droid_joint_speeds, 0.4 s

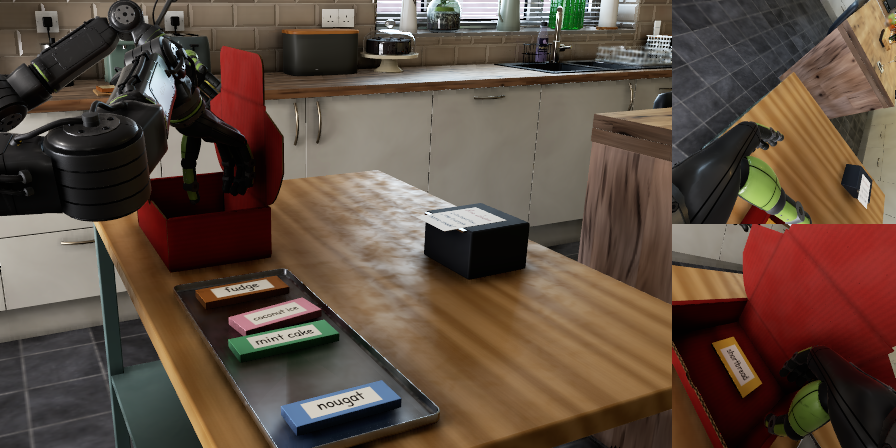R joints 91 22 -77 91 66 -76 45, 552 3 109, 0 1 -100, 91 42 0, 54, tips 15 12 125, 21 81 125, 4 82 125, -12 82 122, -27 83 109. L joints 79 45 -37 60 82 -78 85, 666 324 225, 32 -89 -32, -63 -45 63, 96, tips 15 12 123, 21 -106 124, 4 -106 125, -13 -107 122, -28 -104 102. Torso joints 349. Base. Camera 247 -1030 403, 43 85 -31, 90 -45 1

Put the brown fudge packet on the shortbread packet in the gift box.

[-0.10, 0.46, 0.13, 0.09, 0.53, 0.25, -1.06, 0.43, 0.000, 0.000, 0.000, 0.000, 0.000, 0.000, 0.000, 0.000, 0.000, 0.000, 0.000, 0.000, 0.000, 0.000, 0.000, 0.00, 0.00, -0.01, -0.01, 0.01, 0.00, 0.00, 0.00, 0.000, 0.000, 0.000, 0.000, 0.000, 0.000, 0.000, 0.000, 0.000, 0.000, 0.000, 0.000, 0.000, 0.000, 0.000, -0.001, 0.000, 0.000, 0.000]
